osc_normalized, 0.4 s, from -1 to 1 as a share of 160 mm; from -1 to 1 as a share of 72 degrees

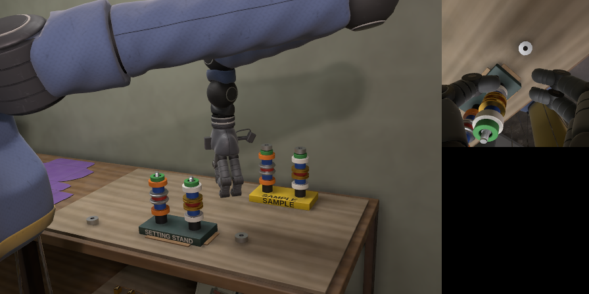R 557 -376 150, -1 1 -100, -81 -59 1, 42, tips 0 -33 159, 15 32 160, -15 32 160. Base. Camera -484 -818 612, 88 38 -29, 38 -92 -5

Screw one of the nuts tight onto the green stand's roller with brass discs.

[0.008, -0.197, -0.467, 0.000, 0.000, 0.000, 0.44, 0.000, 0.000, 0.000, 0.000, 0.000, 0.000, 0.000, 0.000, 0.000, 0.000, 0.000, 0.000]
